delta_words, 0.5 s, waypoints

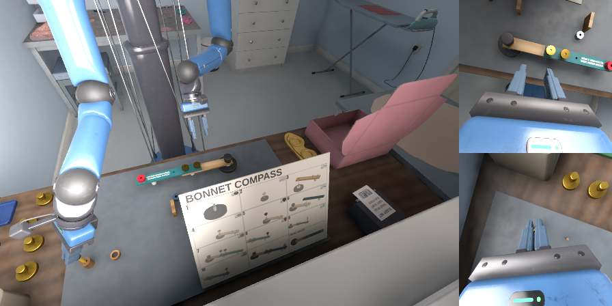R -375 577 149, -32 87 -38, -76 0 65, 6. L -88 546 574, 18 87 -46, -93 0 -37, 38. Base. Camera 689, 3 75 66, 100 -4 0

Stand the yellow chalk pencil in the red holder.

R right 20 up 30 away 60 ccw 5 close 3 L right 0
